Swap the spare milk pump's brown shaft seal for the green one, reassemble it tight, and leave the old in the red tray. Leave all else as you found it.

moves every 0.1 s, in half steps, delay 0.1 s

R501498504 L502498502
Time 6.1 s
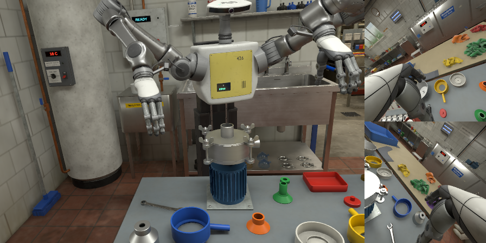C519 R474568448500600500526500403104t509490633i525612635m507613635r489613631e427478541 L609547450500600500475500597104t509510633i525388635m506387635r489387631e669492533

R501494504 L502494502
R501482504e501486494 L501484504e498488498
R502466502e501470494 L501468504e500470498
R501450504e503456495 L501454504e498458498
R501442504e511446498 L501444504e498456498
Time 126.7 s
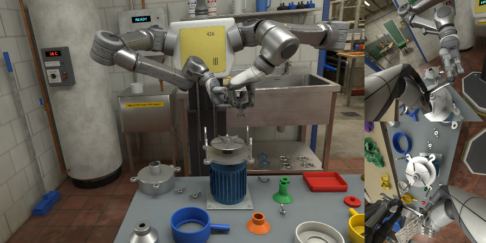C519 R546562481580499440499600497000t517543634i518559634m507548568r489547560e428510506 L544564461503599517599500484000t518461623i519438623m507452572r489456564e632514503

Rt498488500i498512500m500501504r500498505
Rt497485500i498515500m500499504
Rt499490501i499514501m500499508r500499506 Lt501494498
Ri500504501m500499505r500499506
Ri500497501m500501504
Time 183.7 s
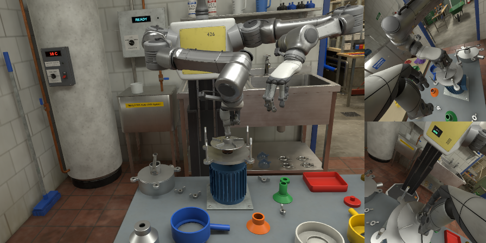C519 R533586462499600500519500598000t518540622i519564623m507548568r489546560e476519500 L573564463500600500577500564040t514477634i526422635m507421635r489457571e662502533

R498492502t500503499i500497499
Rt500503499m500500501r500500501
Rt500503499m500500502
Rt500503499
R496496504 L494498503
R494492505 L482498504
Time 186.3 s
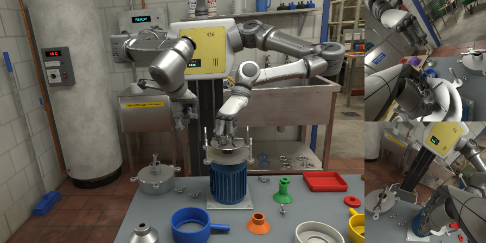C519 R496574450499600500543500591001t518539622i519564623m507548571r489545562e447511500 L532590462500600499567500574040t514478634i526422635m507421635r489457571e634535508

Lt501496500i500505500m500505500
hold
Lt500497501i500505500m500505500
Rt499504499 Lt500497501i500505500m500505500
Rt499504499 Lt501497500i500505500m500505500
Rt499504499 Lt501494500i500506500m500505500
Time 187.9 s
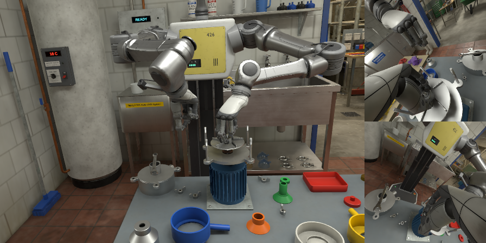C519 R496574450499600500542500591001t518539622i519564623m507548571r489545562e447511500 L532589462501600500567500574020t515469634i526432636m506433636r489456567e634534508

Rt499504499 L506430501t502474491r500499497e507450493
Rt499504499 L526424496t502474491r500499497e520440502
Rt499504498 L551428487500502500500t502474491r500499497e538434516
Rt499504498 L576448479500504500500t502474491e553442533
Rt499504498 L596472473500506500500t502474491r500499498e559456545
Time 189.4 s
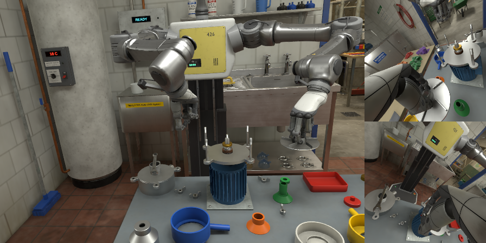C519 R496574450499600500543500591001t518539623i519564623m507548571r489545562e447511500 L589588445500600500575500566020t515469634i525432636m506433635r489454560e660513529

Rt499504498 L563586484498504498500t501474491
Rt499504498 L547592487t501474491e485548485
Rt499504499 L527596493t501474491e478554480
Rt499504499 L512596499t501474491e474558476
Rt499504499 L500596502t501474491
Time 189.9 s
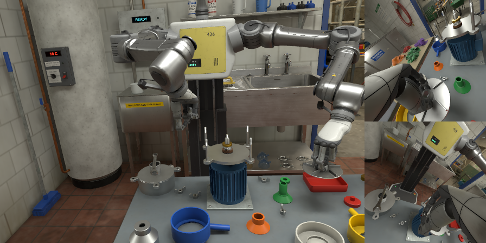C519 R496574450499600500542500591001t518539622i519564623m507548571r489545562e447511500 L605612440500600500577500564020t515469634i525432636m506433635r489454560e658523528

Rt499504499 L498596504t501474491
Rt499504499 L496592504t501474491
Rt499504499 L496582504t500474491
Rt499504499 L496564502t500474491
Rt499504499 L496542502t500474491
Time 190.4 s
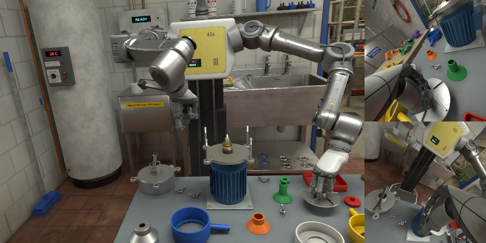C519 R496574450499600500543500591001t518539622i519564623m507548571r489545562e447511500 L606637440500600500576500564020t515469634i525432636m506433635r489454560e652539525

Rt499504498 L496526502t500474491
Rt499504498 L496514502t500474491
Rt499504498 L498506504t500474491
Rt499504499 L498500504t500474491
Rt499504499 Lt500474491
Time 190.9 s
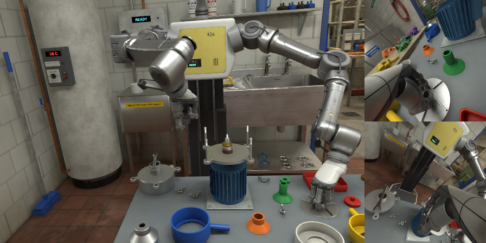C519 R496574450499600500542500591001t518539622i519564623m507548571r489545562e447511500 L605645440500600500576500564020t515469634i525432636m506433635r489454560e648545525

Rt499504499 Lt500474491i498514495
Rt499504499 Lt500474491
Rt499504499 L498498502500502500500t499487497i499507498m500506498
Rt499504499 Lt500501500i499500500m500501500
Rt499504499 Li500499500m500499500
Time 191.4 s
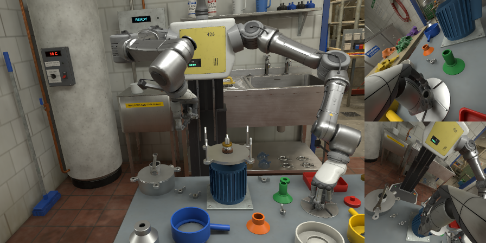C519 R496574450499600500542500591001t518539622i519564623m507548571r489545562e447511500 L605645440500600499577500564020t515469634i526432636m506433635r489454560e648545525

Rt499504499
Rt499504499 Lt500500499i500499500m500499500
Rt499504498 Li500499500m500499500
Rt499504498 Lt499504500i500494500m500494500
Rt499504498 Lt499507500i500489499m500489499r500502505
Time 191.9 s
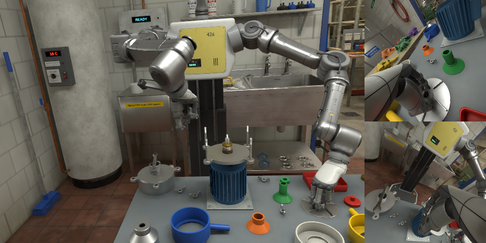C519 R496574450499600500542500591001t518539622i519564623m507548571r489545562e447511500 L606645440500600500577500564025t515472634i525431636m506432636r489454560e648545525

Rt499504499 Lt498509500i500485499m501485499r500501506
Rt499504499 Lt499508500i500487499m501486499r500500507
Rt499504499 Lt499506500i500496500m501495500r500501506
Rt499504499 Li500501501m500501501
Rt499504499 Lt500501500i500501501m500500501r500501503
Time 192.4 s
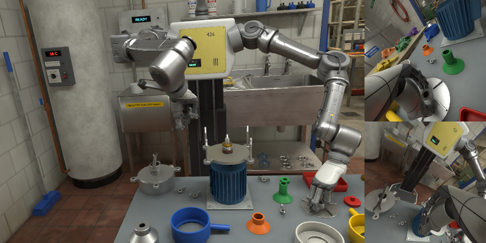C519 R496574450499600500542500591001t518539622i519564623m507548571r489545562e447511500 L605645440500600500577500564051t513482634i526415635m507414635r489455568e648545525

Rt499504499 Lt500498500i500502500m500502500
Rt499504499 L498494504t501489499i500504499m500503499r500501500
Rt499504499 L496486504t502480497i499508499m500508498r500500497
Rt499504499 L496470502t500501500i500500501m500501500r500500501e503478492
Rt499504498 L496452502i500497501m500498501
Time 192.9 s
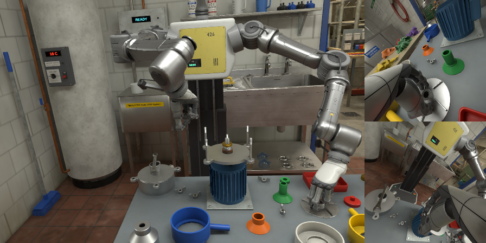C519 R496574450499600500542500591001t518539622i519564623m507548571r489545562e447511500 L605644440500600500577500564037t515473633i525420635m507420634r489457570e649545525

Rt499504498 L488430505t498511501r500500502
Rt499504498 L477414510t499504500
Rt499504499 L463402514t500501500
Rt499504499 L451398517
Rt499504499 L442400520
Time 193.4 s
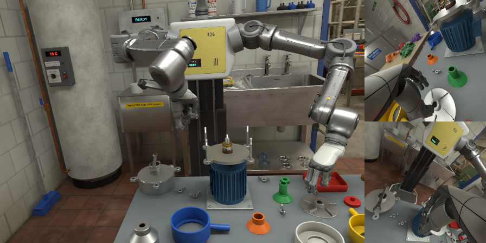C519 R496574450499600500543500591001t518539622i519564623m507548571r489545562e447511500 L602627442500600499577500564047t513481634i525418636m507418635r489456571e654532526

Rt499504499 L436404522
Rt499504499 L432406523
Rt499504499 L426406523
Rt499504499 L422410526e493468485
Rt499504499 L420412526
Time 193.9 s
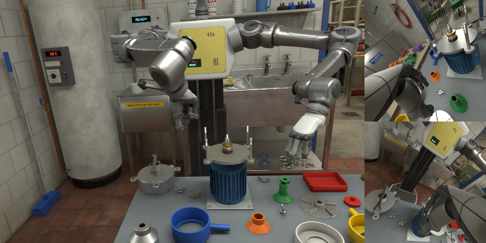C519 R496574450499600500543500591001t518539622i519564623m507548571r489545562e447511500 L586602446501600499577500564047t513481634i525417636m507418635r489456571e657522527

Rt499504499 L416416526502500500500
Rt499504498 L412420528
Rt499504498 L408422529
Rt499504498 L406428529
Rt498504499 L401438532
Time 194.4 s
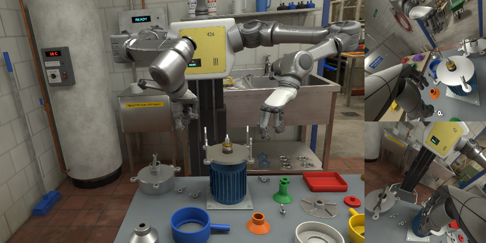C519 R496574450499600500542500591001t518539622i519564623m507548571r489545562e447511500 L564581453501600500577500564047t513481634i525417636m507418635r489456571e653516521

Rt498504499 L397454534
Rt498504499 L399480532
Rt498504499 L406514529e441534453
Rt498504499 L424550525e448548465
Rt498504499 L450574519
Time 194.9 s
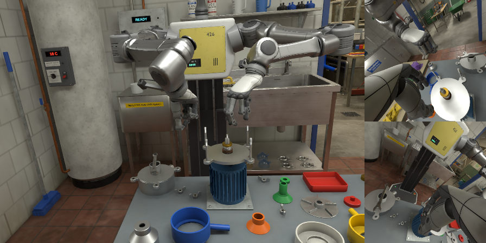C519 R496574450499600500542500591001t518539622i519564623m507548571r489545562e447511500 L539573460501600500577499564047t513481634i525417636m507418635r489456571e641519510

Rt498504498 L471580513
Rt498504498 L487570507
Rt498504499 L494556505
Rt498504499 L498546502
Rt498504499 L498536502
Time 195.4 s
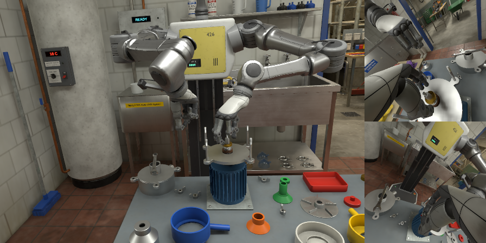C519 R496574450499600500542500591001t518539622i519564623m507548571r489545562e447511500 L532591462501600500577499564047t513481634i525417636m507418635r489456571e635533508

Rt498504499 L500524502
Rt498504499 L500514502
Rt498504498
Rt498504498
Rt498504498
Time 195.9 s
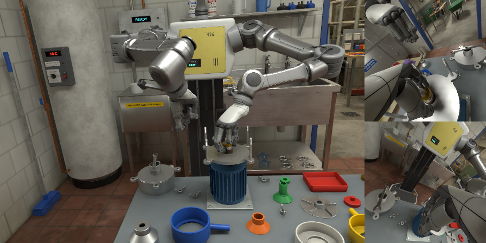C519 R496574450499600500543500591001t518539622i519564623m507548571r489545562e447511500 L532597462501600500577500564047t513481634i525417636m507418635r489456571e634537509

Rt498504499
Rt498504499 Lt500497500i500505499m500504500
Rt498504499 Lt501495500i500506499m500505500
Rt498504499 Lm500505500
Rt498504499 Lt501496500i500504500m500505500
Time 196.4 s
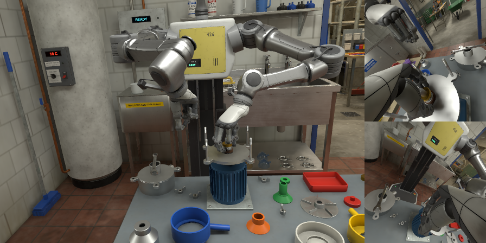C519 R496574450499600500543500591001t518539622i519564623m507548571r489545562e447511500 L532597462500600500577500564041t514478634i525421635m507421635r489456571e634537509

Rt498504499 Lt501497500i500503500m500505500
Rt498504498 Lt500497500i500503500m500505500
Rt498504498 Lt500497500i500503500m500505500
Rt498504499 Lt501497500i500503500m500505500
Rt498504499 Lt501496500i500503500m500505500
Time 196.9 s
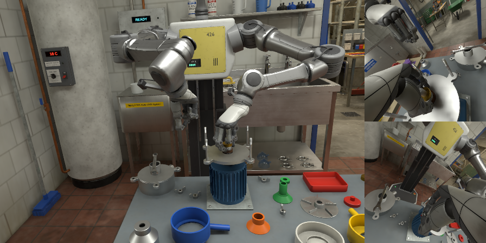C519 R496574450499600500542500591001t518539622i519564623m507548571r489545562e447511500 L532597462500600500577500564030t515473634i525427635m507429635r489456571e634537509

Rt498504499 Li500503501m500501500
Rt498504499 Lt500501500i500503500
Rt498504499 Li500504500
Rt498504498 Li500506500
Rt498504498 Li500502500
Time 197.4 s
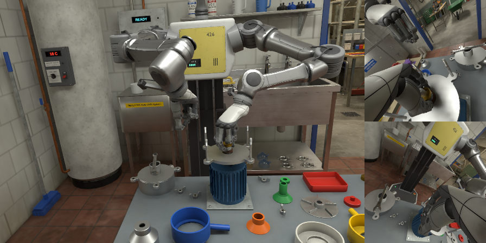C519 R496574450499600500542500591001t518539622i519564623m507548571r489545562e447511500 L532597462500600500577500564026t515472634i525431635m507430636r489456571e634537509

Rt498504498 Lt501492499i499503499m500505499r500500499
Rt498504499 Lt501484496i499506497m500508497r500500497
Rt498504499 Lt502477493i498510496m499511495r500500497
Rt498504499 Lt501486496i499507497m499509496r500500497
Rt498504499 L500494504t500487497i499507498r500500497
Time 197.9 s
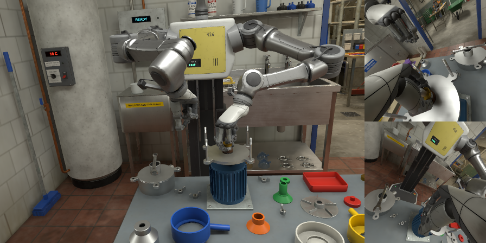C519 R496574450499600500542500591001t518539622i519564623m507548571r489545562e447511500 L532597462500600500577500564021t515469634i525433635m507431636r489456569e634537509

Rt498504499 L500488502t500487497r500500497
Rt498504499 L498476502t500486496m500510496r500500497
Rt498504499 L498460504t501484495i499508497r500499497
Rt498504498 L500452504t500487496i499506498m500508497r500499497
Rt498504498 L500448502t500487496r500499497
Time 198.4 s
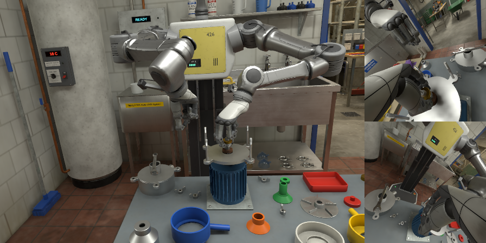C519 R496574450499600500542500591001t518539622i519564623m507548571r489545562e447511500 L532593462500600500577500564021t515469634i526433635m506431635r489456564e635535508

Rt498504498 L494444505t500487497
Rt498504499 L491438509t500487497r500499498
Rt498504499 L480434520t500487497e488458483
Rt498504499 L467428533t500484496i499507498m500509496r500498499
Rt498504499 L450430547t500482495i499508498m500510496
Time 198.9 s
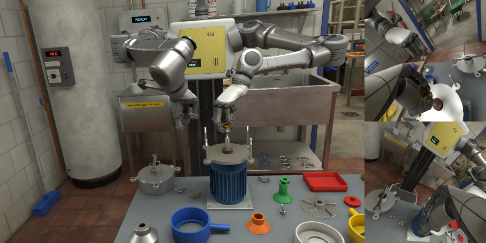C519 R496574450499600500542500591001t518539622i519564623m507548571r489545562e447511500 L530579464500600500577500564021t515470634i526433635m506431635r489454561e635525506

Rt498504499 L437438558t500480493i498509497m500511495
Rt498504499 L428462565t500480493
Rt498504499 L426494567t501478493i498510497m499513495
Rt498504498 L432530565t500479494
Rt498504498 L443562556t500479494
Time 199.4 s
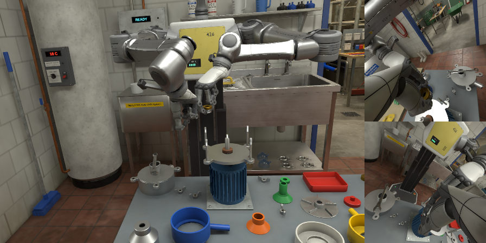C519 R496574450499600500542500591001t518539622i519564623m507548571r489545562e447511500 L515567478501600500577500564020t515469633i525434635m507432635r489453560e623523499

Rt498504498 L456586542t500478493e456574498
Rt498504499 L469600531t500478493e469578509
Rt498504499 L478606524t500478493e480582518
Rt498504499 L484610520t500478493e484584526
Rt498504499 L487612515t500478493e489582531
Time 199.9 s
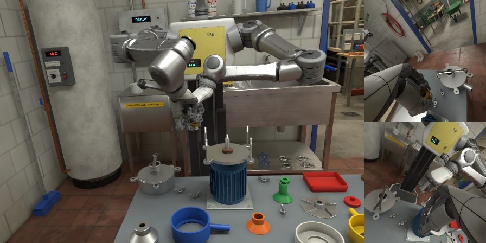C519 R495574450499600500542500591001t518539622i519564623m507548571r489545562e447511500 L504589488501600500577499564020t515469634i525434635m506432635r489453560e612541499

Rt498504499 L493610511t500478493e493574533
Rt498504499 L495612509t500478493e495572537
Rt498504499 L497612506t500478493e493568537
Rt498504498 L498612504t500478493e492564539
Rt498504498 L500610502t499478493e492560539
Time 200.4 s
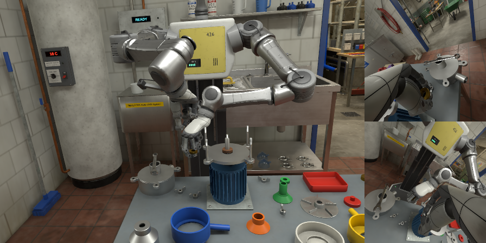C519 R495574450499600500543500591001t518539622i519564623m507548571r489545562e447511500 L502618490501600500577499564020t515469634i525434635m506432635r489453560e610560507

Rt498504498 L500600502t499478493e489552535
Rt498504499 L502584500t499478493e491542529
Rt498504499 L502562500t499478493m500512495e492532523
Rt498504499 L502542500t499478493e494522517
Rt498504499 L500526502t499478493e493514511
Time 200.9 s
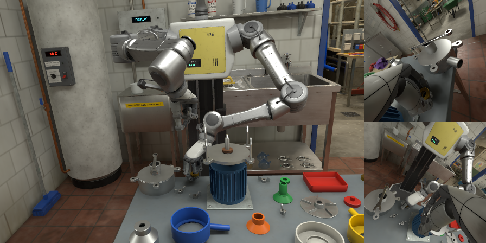C519 R495574450499600500542500591001t518539622i519564623m507548571r489545562e447511500 L502642490501600500577499564020t515469634i525434635m506432635r489453560e607572515

Rt498504499 L500516502t499478493e495508507
Rt498504499 L500510502t499478493e496504502
Rt498504499 Lt499478493i499509497
Rt498504498 Lt499478493
Rt498504498 Lt499478493
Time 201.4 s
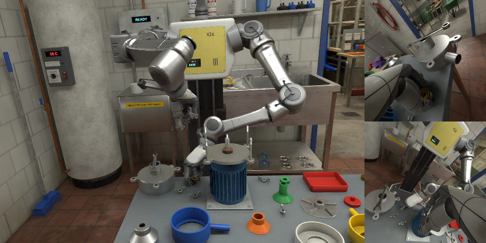C519 R496574451499600500542500591001t518539622i519564623m507548571r489545562e447511500 L502646490500600500577500564020t515470634i525434635m506432635r489453560e607574517

Rt498504498 Lt498478493
Rt498504499 Lt499489497i499504499m500506498
Rt498504499 Lt500499500i499500500m500501500
Rt498504499 Lt500501500i500499500m500499500
Rt498504499 Li500499500
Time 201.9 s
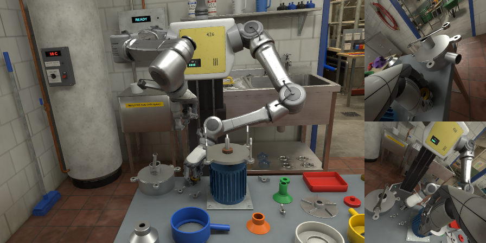C519 R496574451499600500542500591001t518539622i519564623m507548571r489545562e447511500 L502646490500600500577500564021t515471634i526434635m506432635r489453560e606574517

Rt498504499 Lt500501500i500499500m500499500
Rt498504499 Lt500501500i500498500m500499500
Rt498504499 Lt499505500i500494500m500494500
Rt498504499 Lt498510500i500487500m500488500r500502505
Rt498504498 Lt498515500i500481500m500484500
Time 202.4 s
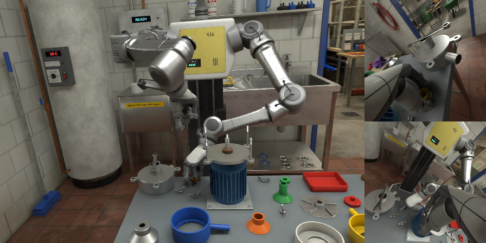C519 R495574451499600500543500591001t518539622i519564623m507548571r489545562e447511500 L502646490500600500577500564025t515471633i526432635m506429635r489453560e606574517

Rt498504498 Lt497516500i500481500m500484500r500501506
Rt498504498 Lt498513500i500485500m501488500r500501506
Rt498504499 Lt499508500i500490500m501492500r500501505
Rt498504499 Lt500499501i500497501r500501504
Rt498504499 Lt501494501i500505501m500503501r500501502
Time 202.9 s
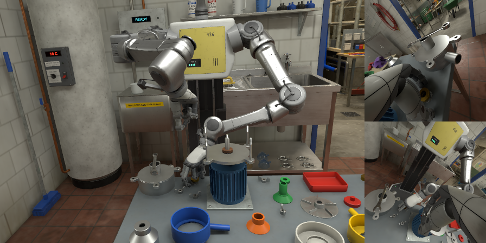C519 R496574451499600500542500591001t518539622i519564623m507548571r489545562e447511500 L502646490500600500577500564063t512489633i526409634m507411634r489456569e607575517

Rt498504499 L500498502t501493500
Rt498504499 L500492502t501494500
Rt498504499 L500476502t500499500i500501500m500501500
Rt498504498 L500454500t500491499i500504499m500505499r500500499
Rt498504498 L500430502t501482497i499509499m500509498r500500497
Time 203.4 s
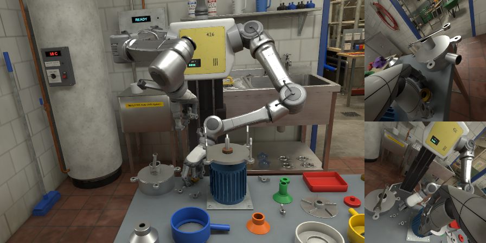C519 R495574450499600500542500591001t518539622i519564623m507548571r489545562e447511500 L502644490500600500577500564054t513484634i526414635m507413635r489457571e607574517

Rt498504499 L500410502t500499500i500502500m500502500r500500501e509452465
Rt498504499 L500394502t499506501m500498501r500500501e508440459
Rt498504499 L498382502e506434455
Rt498504499 L498378502e504432457
Rt498504499 L498378502e502428458
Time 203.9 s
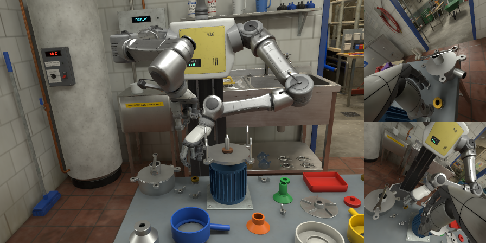C519 R495574450499600500543500591001t518539622i519564623m507548571r489545562e447511500 L502621490500600500577500564048t513481634i525417635m507417635r489457571e610562509

Rt498504499 L502378500500502500500t500501500e502422460
Rt498504498 L506380495500504500500
Rt498504498 L519386484500510498500
Rt498504498 L535396469502518498500
Rt498504499 L554412453502526500500
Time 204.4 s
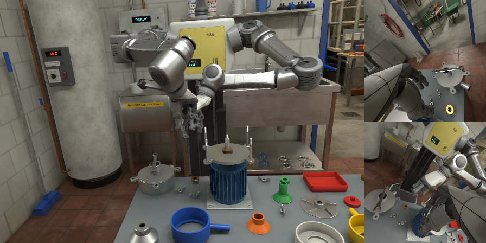C519 R495574450499600500542500591001t518539622i519564623m507548571r489545562e447511500 L503591489500600499579500562049t513482634i525416635m507416635r489457571e612543500

Rt498504499 L569430439502534500500
Rt498504499 L580450432500538500500
Rt498504499 L584470428500540500500
Rt498504499 L578500430500538500500
Rt498504499 L566532437500532500500
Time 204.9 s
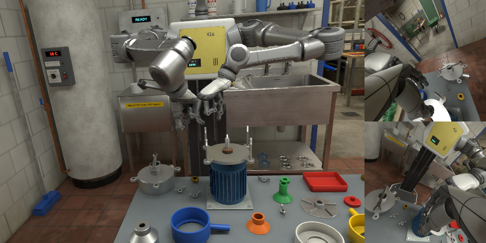C519 R496574450499600500543500591001t518539622i519564623m507548571r489545562e447511500 L521576473501600500593499536049t513482634i525416635m507416635r489457571e630518502

Rt498504498 L548558455500524500500
Rt498504498 L530570475500516500500e498520500
Rt498504498 L513568491
Rt498504499 L504556500
Rt498504499 L500548504
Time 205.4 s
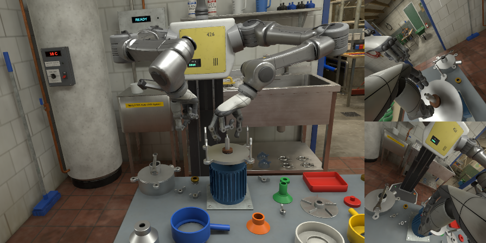C519 R496574450499600500542500591001t518539622i519564623m507548571r489545562e447511500 L532589462500600500599500517049t513482634i525416635m507416635r489457571e633518504

Rt498504499 L498542502
Rt498504499 L498536502
Rt498504499 L498524502
Rt498504499 L498514504
Rt498504499 L498504504
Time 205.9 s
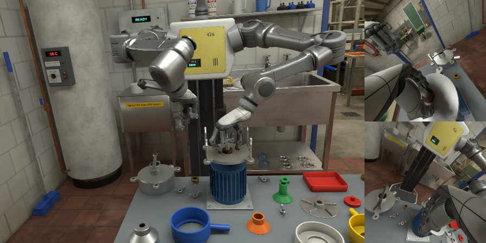C519 R496574450499600500543500591001t518539622i519564623m507548571r489545562e447511500 L532599462500600500598500517049t513482634i525416635m507416635r489457571e632524504

Rt498504498
Rt498504498
Rt498504498
Rt498504499 Lt501496500i500503500m500503500
Rt498504499 Lt501495500i500504500m500504500
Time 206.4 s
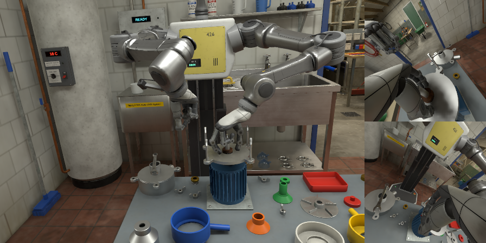C519 R496574450499600500543500591001t518539622i519564623m507548571r489545562e447511500 L532600462500600500598500517050t513482634i525417635m507416635r489457571e632525504

Rt498504499 Lm500504500
Rt498504499 Lt501495500i500504500m500504500
Rt498504499 Lt501495500i500504500m500504500
Rt498504499 Li500504500m500504500
Rt498504499 Lt501495500i500504500m500504500
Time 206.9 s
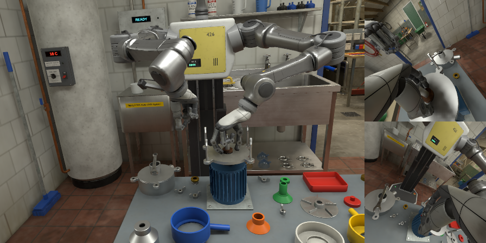C519 R496574451499600500542500591001t518539622i519564623m507548571r489545562e447511500 L532599462500600500598500517042t514480634i526421635m507422635r489457571e632525504

Rt498504498 Lt501494500i500504500m500504500
Rt498504498 Li500504500m500499500
Rt498504498 Lt501493500i500504500m500499500
Rt498504499 Lt501493500i500499500
Rt498504499 Lt501493500i500499500
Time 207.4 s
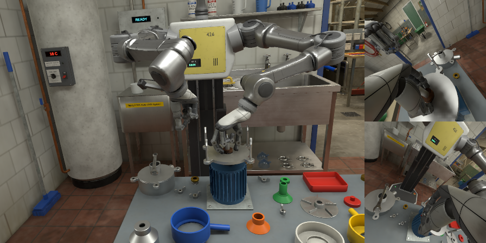C519 R496574450499600500543500591001t518539622i519564623m507548571r489545562e447511500 L532599462501600500598499517036t514477635i526425635m507424635r489457571e632525504

Rt498504499 Lt501492499
Rt498504499 Lt501492499
Rt498504499 Lt501492499
Rt498504499
Rt498504499 Lt500498500i500501500
